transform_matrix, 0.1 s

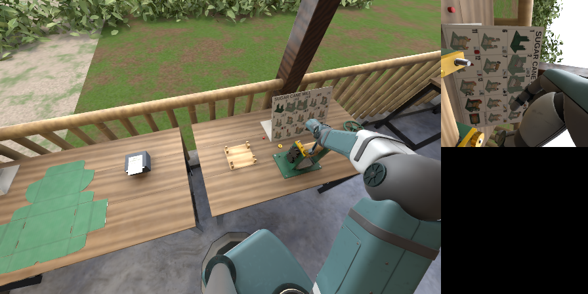R 647 411 1023, 75 -11 -66, 14 99 0, 23, tips 15 21 124, 15 73 125, 6 44 74. Base. Head 60 57. Camera -26 234 1628, 27 47 -84, 86 -50 0
matrix: -0.649 0.141 0.748 0.647 0.090 0.990 -0.109 0.411 -0.755 -0.004 -0.655 1.023; gripper: 0.023; thumb: 0.015 0.021 0.124; index: 0.015 0.073 0.125; middle: 0.006 0.044 0.074
base: 0.000 0.000 0.000
head: 1.045 0.999

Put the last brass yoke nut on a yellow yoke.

matrix: -0.652 0.142 0.745 0.648 0.090 0.990 -0.110 0.411 -0.753 -0.005 -0.658 1.023; gripper: 0.022; thumb: 0.015 0.020 0.124
base: -0.036 0.000 0.023
head: 1.044 0.999
